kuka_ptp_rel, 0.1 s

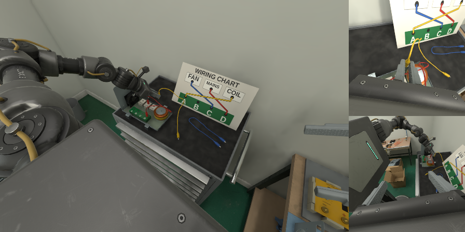R joints 68 41 -31 133 -65 33 -90, 348 -84 408, -26 87 -42, 95 30 3, 110. L joints 97 86 -124 110 -21 -3 -98, 497 482 124, 62 -31 -72, -44 -90 2, 11. Torso joints 919. Base. Head 39 51. Camera 109 49 649, 49 40 -78, 63 -78 0

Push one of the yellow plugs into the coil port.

R: PTP_REL {A1 0.00, A2 -0.02, A3 -0.04, A4 -0.09, A5 -0.03, A6 0.00, A7 -0.08}
L: PTP_REL {A1 -2.80, A2 0.36, A3 -2.07, A4 -0.89, A5 6.89, A6 0.98, A7 -1.76}
L: GRIP(0.0)
